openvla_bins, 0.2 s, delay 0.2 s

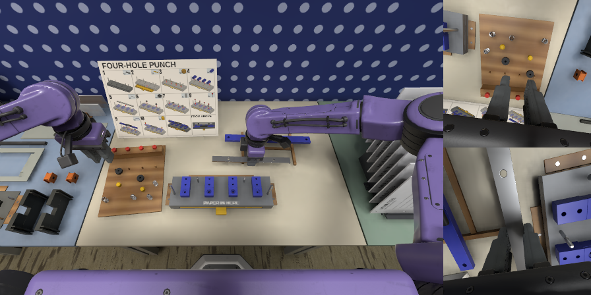R 105 41 738, 0 54 84, -2 84 -54, 21. L -327 26 577, 0 54 84, -100 0 0, 23. Base. Head 0 57. Camera 718, 0 -54 -84

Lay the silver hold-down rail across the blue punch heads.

101 141 115 129 127 125 0 128 128 128 128 128 128 63 128 128 128 128 128
